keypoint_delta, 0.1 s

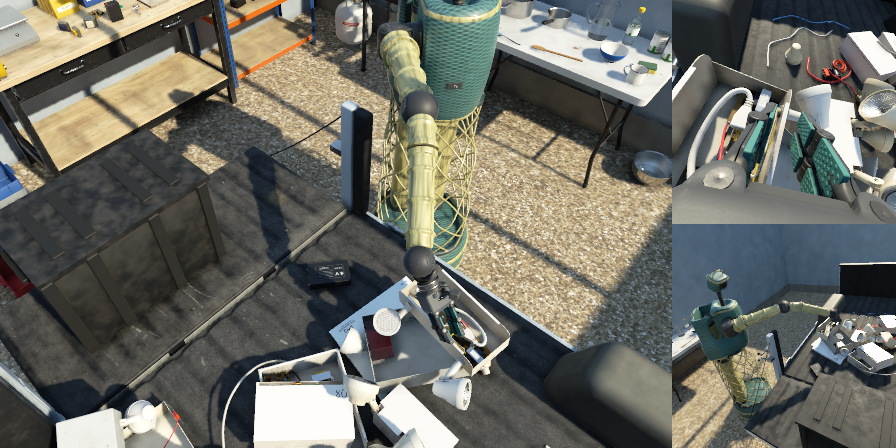R 304 1313 721, 41 74 -53, -81 2 -59, 30. Camera 1597, -1 76 65, 100 1 0

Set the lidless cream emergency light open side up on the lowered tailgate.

R500523498502499501503500501
